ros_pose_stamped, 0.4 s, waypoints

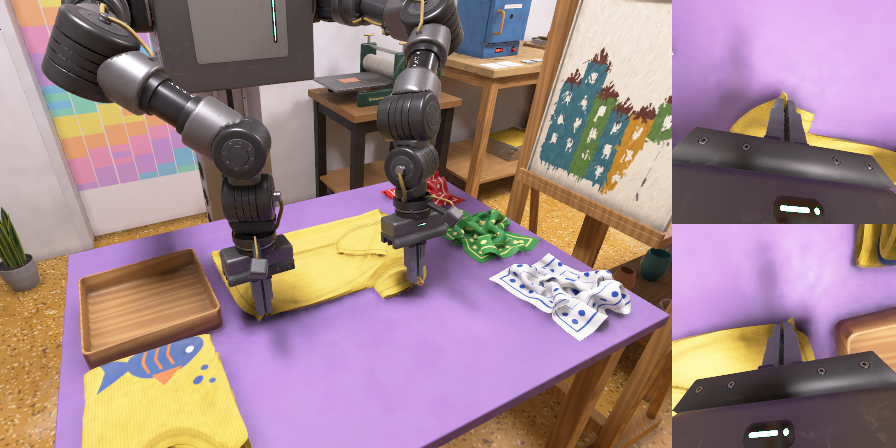R 588 -140 829, 7 -1 -100, -1 -100 1, 3. L 655 133 848, 21 -1 -98, -1 -100 1, 4. Base. Camera 1140 -280 1335, -76 39 -52, 46 89 0
right_pose: {position: {x: 0.5879, y: -0.1400, z: 0.8288}, orientation: {x: 0.999, y: -0.004, z: 0.033, w: 0.003}}
right_gripper: {position: 0.0027}
left_pose: {position: {x: 0.6554, y: 0.1327, z: 0.8476}, orientation: {x: 0.994, y: -0.003, z: 0.106, w: 0.003}}
left_gripper: {position: 0.0035}
base: {forward: 0.0000, left: 0.0000, turn_left: 0.000}

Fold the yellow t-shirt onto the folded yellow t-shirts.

right_pose: {position: {x: 0.5737, y: -0.1398, z: 0.8474}, orientation: {x: 0.997, y: -0.004, z: 0.082, w: 0.002}}
right_gripper: {position: 0.0057}
left_pose: {position: {x: 0.6247, y: 0.1339, z: 0.8867}, orientation: {x: 0.990, y: -0.003, z: 0.138, w: 0.005}}
left_gripper: {position: 0.0055}
base: {forward: 0.0001, left: 0.0000, turn_left: 0.000}
